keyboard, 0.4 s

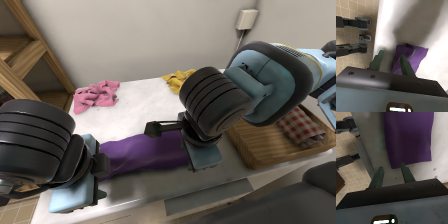R 53 335 151, -4 100 8, -25 -9 97, 46. L -154 336 91, -3 100 9, -26 -9 96, 46. Base. Camera 391, 0 74 67, 100 0 0

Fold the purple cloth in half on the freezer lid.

R> r6 L> r6 s1
